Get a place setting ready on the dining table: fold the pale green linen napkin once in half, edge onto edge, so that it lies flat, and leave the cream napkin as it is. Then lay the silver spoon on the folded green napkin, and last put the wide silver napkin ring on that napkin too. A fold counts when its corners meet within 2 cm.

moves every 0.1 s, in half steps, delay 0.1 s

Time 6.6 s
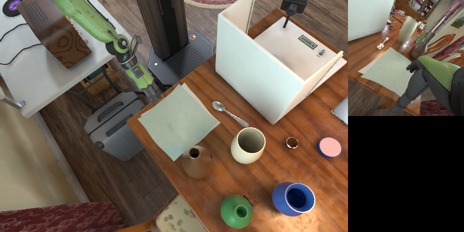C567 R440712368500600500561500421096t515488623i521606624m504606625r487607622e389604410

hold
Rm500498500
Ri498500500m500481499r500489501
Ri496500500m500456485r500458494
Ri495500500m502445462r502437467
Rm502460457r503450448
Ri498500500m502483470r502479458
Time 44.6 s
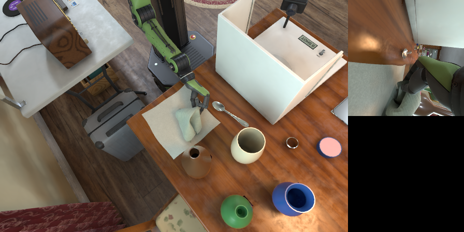C567 R488737349481554418598501478000t515537624i516554626m506544574r490540566e433697451

Rt500506500i501494498
hold
Rt501507498i501494498
Rt501515495i502488496m500500498r500500498
Rt502521493i503483493m500500497r500500497
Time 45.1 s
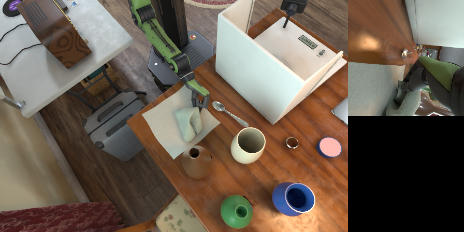C567 R488737349481554418598501478000t515536626i517551625m506544574r490540566e433697451

Rt502522493i503483493m500500497r500500497
Rm500500497r500500497
Rm500500497r500500497
Rm500500497r500500497
Rm500500497r500500497
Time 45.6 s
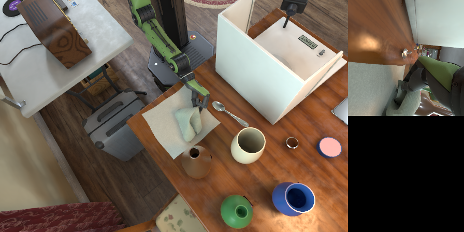C567 R488737349481554418598501478000t515537626i517552626m506544569r490541561e433697451

Rm500500497r500501497
Rm500500497r500501497
Rm500500497
R500498500r500501498
R502490502509506496500m500501498
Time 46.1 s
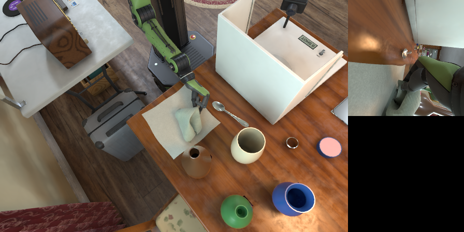C567 R488737349481554418598501478000t515537626i517552626m506544564r490542557e433697451

R504480501520514490500r500501499
R506472501526520487500
R507472503526520489500r500501500
R507472503526522489500
R507470503526524487500
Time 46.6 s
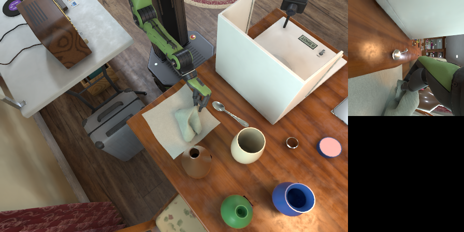C567 R489732350476571433593498464000t515537626i517552626m506545563r490543556e435696449

R504472501526524487500
R504472499524524487500
R502474500522524488500
R502476500520526486500
R500478498516526487500
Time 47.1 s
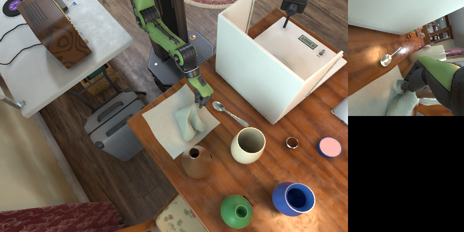C567 R490726351473586457582498444000t515538626i517552626m506545563r490543556e439693443

R499478496514524487500
R497478496513526485500
R495478497515528485500
R495476497513530483500
R495476495511530484500
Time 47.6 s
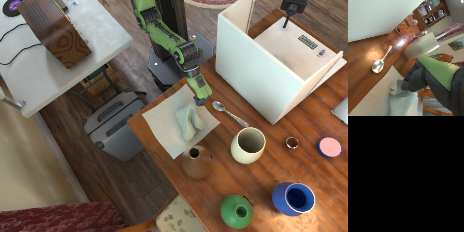C567 R490720351477594476566496425000t515538626i517552626m506545563r490543556e441690438

R495478495511530484500
R495478495511530484500
R493478497511530484500
R493478497509530484500
R493478495509532482500
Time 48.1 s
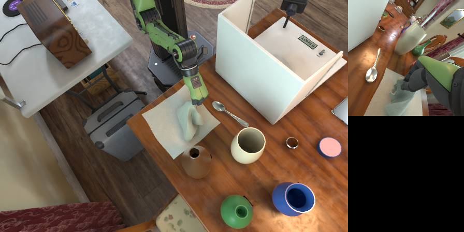C567 R489714351488599491541496409000t515538626i516552626m506545563r490543556e442687434

R493478495509532482500
R491478496507532484500
R491478496507530484500
R491478494505530483500
R489476494503532483500
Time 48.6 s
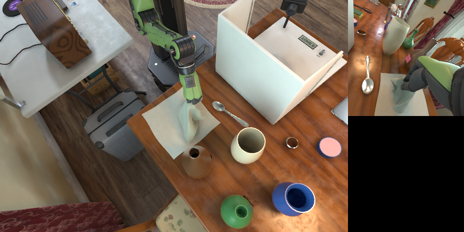C567 R488709350503600499513499401000t515538626i516552626m506545563r490543556e441685431

R487476494503532483500
R486478492503532483500
R486478490501532482500
R484476491499530482500
R480474492497530482500
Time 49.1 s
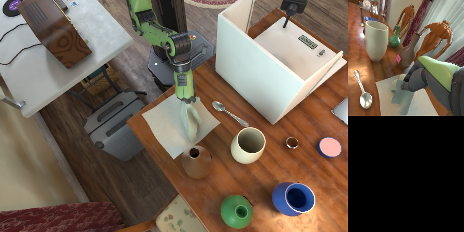C567 R485702348519598498483501401000t515538626i516552626m506545563r490543556e439683429

R480474490494530481500
R477474486492530479500
R477472484490528480500
R477472484490528480500
R477472484490526478500
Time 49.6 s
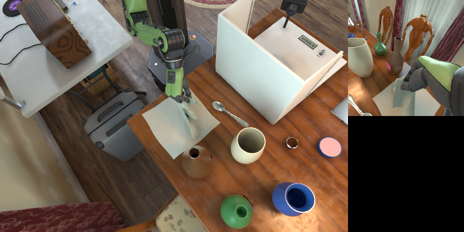C567 R480695344535592484458500409000t515537626i517552626m506545563r490543556e433683428

R477474484490526478500
R475472485488526478500
R474472483487526476500
R472472483487524476500
R470474481485522476500
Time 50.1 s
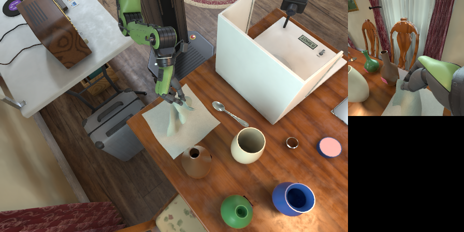C567 R474687339548580465437503422000t516537626i517552626m506545563r490543556e425682427

R469474477483520475500
R465474476481518475500
R462474473479516476500
R457476468477512474500
R454478464475508474500
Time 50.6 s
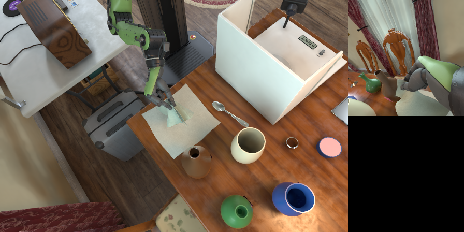C567 R465680331557560444427507433000t516537626i517552626m506545563r490543556e414680427

R450480463473502477500
R450480463473498477500
R452484464477494478500
R457488468480492479500
R461492469482488481500
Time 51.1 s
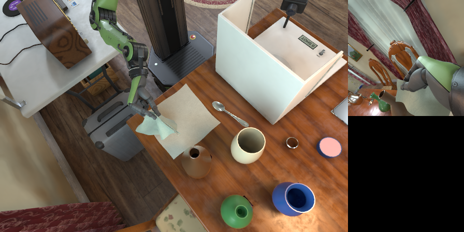C567 R453674321568533434429508430000t516537626i517552626m506545563r490543556e398674429

R463496468482486483500
R463500468485484485500
R466500470485484485500
R468500472485486485500
R468500473485486485500
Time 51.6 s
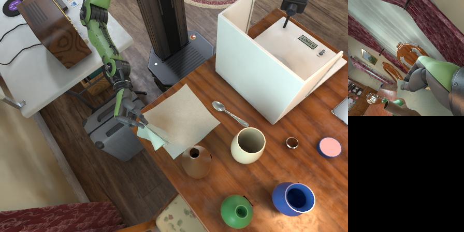C567 R444673313580512441440507420000t516537626i517552626m506545563r490543556e391668428

R473500477487490486500
R481502483490494490500
R492500489495496493500
hold
hold
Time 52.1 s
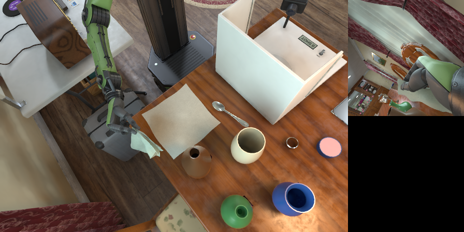C567 R438673309584499446446505416000t516537626i517552626m506545563r490543556e393668426

hold
hold
R500500500500500500500
hold
hold
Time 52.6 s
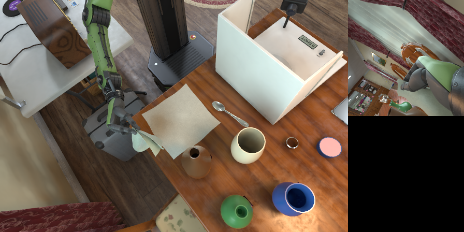C567 R438673309584499446446505416000t516537626i517552626m506545563r490543556e394668426

hold
hold
hold
hold
hold
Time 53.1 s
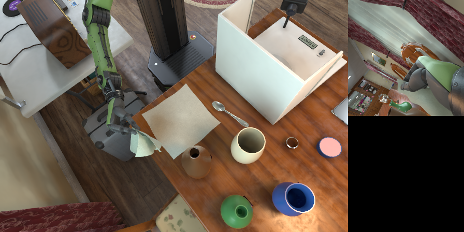C567 R438673309584499446446505416000t516537626i517552626m506545563r490543556e394668426

hold
hold
hold
hold
hold
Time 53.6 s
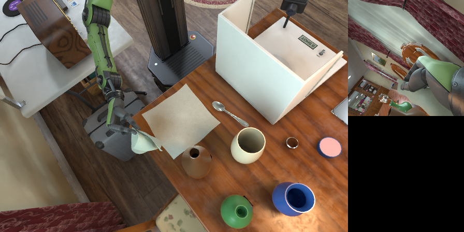C567 R438673309584499446446505416000t516537626i517552626m506545563r490543556e394668426

hold
hold
hold
hold
hold
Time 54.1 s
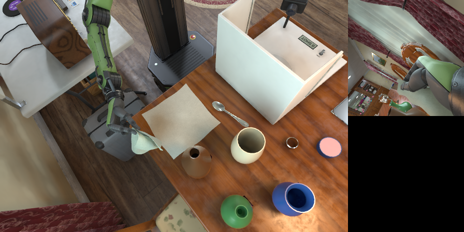C567 R438673309584499446446505416000t516537626i517552626m506545563r490543556e394668426

hold
hold
hold
hold
hold
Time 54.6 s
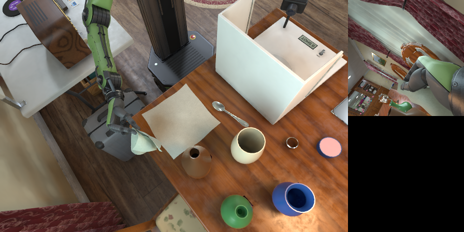C567 R438673309584499446446505416000t516537626i517552626m506545563r490543556e394668426

hold
hold
hold
hold
hold
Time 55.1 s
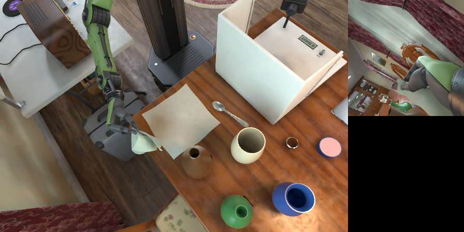C567 R438673309584499446446505416000t516537626i517552626m506545563r490543556e394668426

hold
hold
hold
hold
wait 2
R507516513500496508500
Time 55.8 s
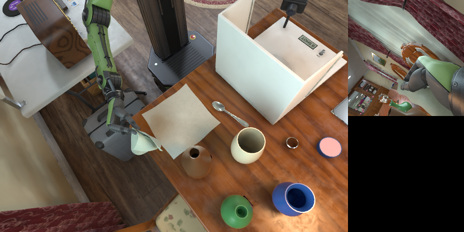C567 R438673309584499446446505416000t516537626i517552626m506545563r490543556e394668426

R515534528497492515500
R519546537496488519500
R522552541496488521500
R523554544494488523500
R525554546494488523500
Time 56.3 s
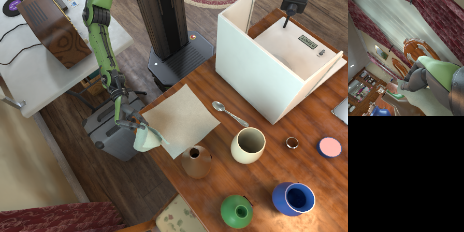C567 R443684317588510453453495412000t516537626i517552626m506545563r490543556e392671430

R526550548495490525500
R526548550495490529500
R526546550496492531500
R528544552496492533500
R529544554494490534500
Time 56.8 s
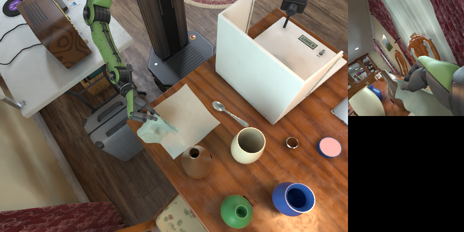C567 R450698330586531460465480409000t516537626i517552626m506545563r490543556e390675436

R529544554490488532500
R528544552488486531500
R528542550488486531500
R526542550485486529500
R526542550483486528500
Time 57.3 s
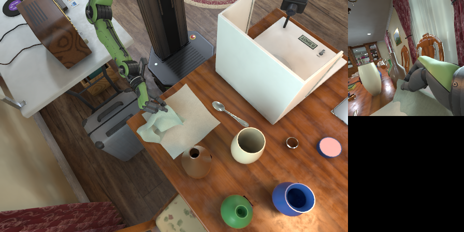C567 R457711343578552464483463409000t515538626i517552626m506545563r490543556e389680444

R526544550481484526500
R526542550478484525500
R526544550478484523500
R526544550478486523500
R524542548477488521500
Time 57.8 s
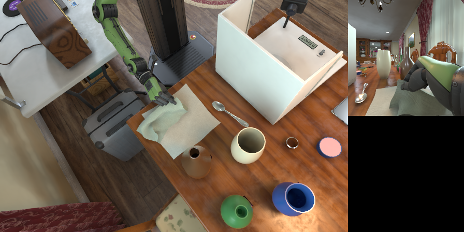C567 R464723356569562463506444417000t515538626i517552626m506545563r490543556e392686452

R523536544479490516500
R520534541480490514500
R520534541482492512500
R520536541481494510500
R520534539481494510500
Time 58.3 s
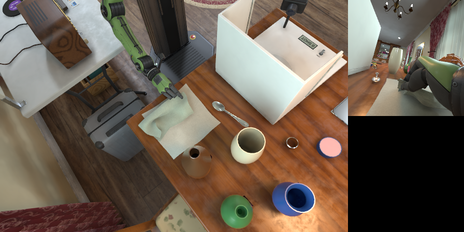C567 R470733367564564457521432430000t515538626i517552626m506545563r490543556e398692460

R517530533483496509500
R514524530487498509500
R508514519
hold
R498498500500500500500
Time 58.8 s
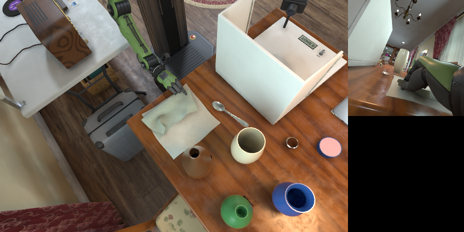C567 R473739374561563451527426439000t515538626i517552626m506545563r490543556e403696466

hold
hold
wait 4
Rt501518494i503484494
Rt501508496i501495497m500499505r500498504
Rt499497498i498507499m500500506r500497507
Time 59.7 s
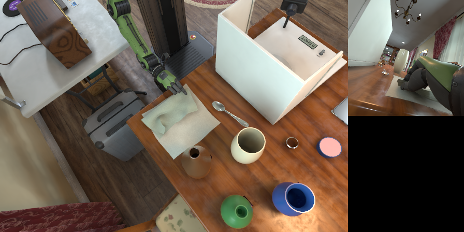C567 R473739374561563451527426439000t516537626i519552626m506545563r490543556e403695466

Rt499494499i497514501m500498508r500499506
Rt499493499i497515499m500500507r500499506
Rt500495500i499508500m500500502
Ri499501500m500500502
Ri500499500r500500501
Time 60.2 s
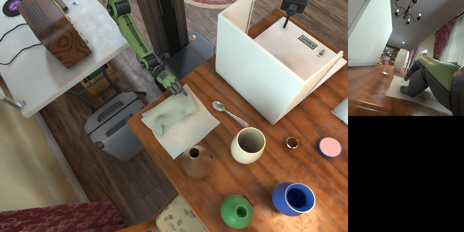C567 R473739374561563451527426439009t515530624i515565626m506544573r490540566e403695466

R497498507500498500500m500500502
R490494520504496499500i500499500
R484492532506496497500
R481492536507494497500
R481488530508496500500
R486482521512498508500
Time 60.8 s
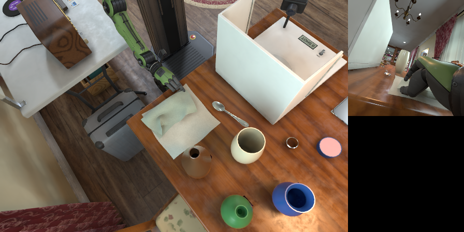C567 R470738380563564456528428437009t515530624i515563626m506544574r490540566e397694469

R492474512514500511500
R496470503515504515500
R499468496514506518500
R501468496514508518500
R501468496514510518500
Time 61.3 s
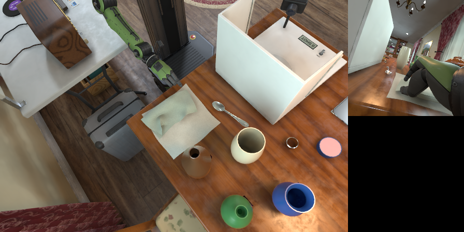C567 R468732382555575463535440428009t515530624i515563626m506544574r490540566e388688470

R501468494514512518500
R503468493512514518500
R503468493510516519500
R501470496510516519500
R499470496509516517500
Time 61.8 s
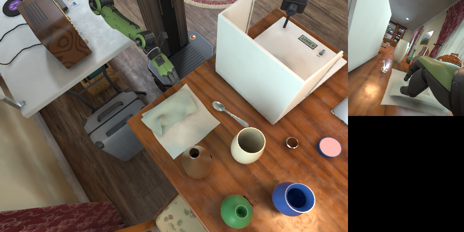C567 R468724381537587467534454418009t515530624i515563626m506544574r490540566e386687466

R501472496509514515500
R501478496506512511500
R500486498505508507500
hold
hold
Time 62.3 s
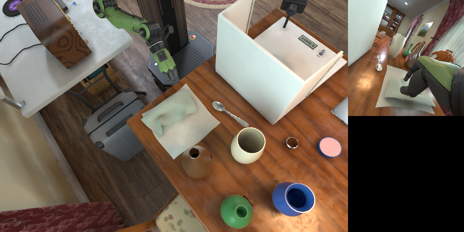C567 R467717380523593470529464411009t515530624i515563626m506544574r490540566e390688462

hold
R494506481503506504500t500496500i500504500
R487512462506514509500t500488500i500512500
R482516448510520510500t500480500i500520500
R479516443512522510500t500476500i500524500
